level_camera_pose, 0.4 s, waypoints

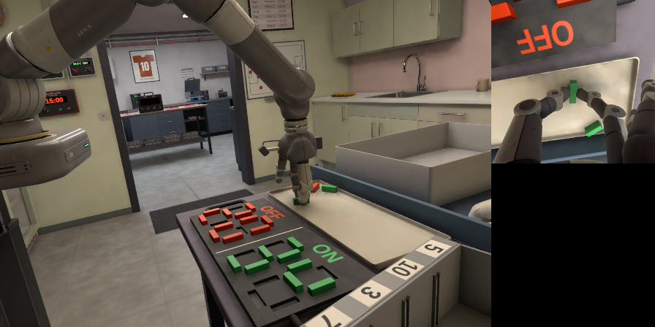R 114 306 808, -1 100 3, -13 -3 99, 9, tips 0 -17 175, 30 121 160, 0 15 178, -30 120 161. Camera 337, -3 24 97, 99 11 0
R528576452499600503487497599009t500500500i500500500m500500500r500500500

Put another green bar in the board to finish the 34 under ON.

R528571450500600503488497599000t500503499i500490507m500495499r500489508
